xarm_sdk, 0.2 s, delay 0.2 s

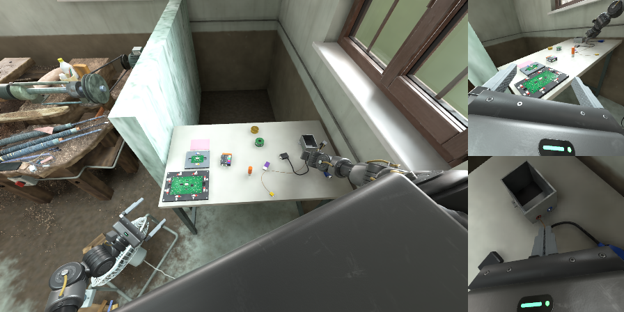R 486 -667 31, 48 -49 -73, -72 -70 0, 1. L 461 172 159, 51 -86 -7, -81 -45 -38, 110. Base. Camera 117 -30 852, 54 -24 -81, -40 -91 0
right.set_servo_cartesian([485.7, -666.9, 31.0, 179.9, -43.1, -45.8])
right.set_gripper_position(10)
left.set_servo_cartesian([461.4, 172.0, 158.7, -100.5, -67.3, -139.9])
left.set_gripper_position(850)
base.move(0.0, 0.0, 0.0)

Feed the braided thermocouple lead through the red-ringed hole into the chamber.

right.set_servo_cartesian([500.4, -671.0, 28.7, 180.3, -43.6, -49.7])
right.set_gripper_position(39)
left.set_servo_cartesian([461.3, 172.1, 158.7, -100.4, -67.3, -139.9])
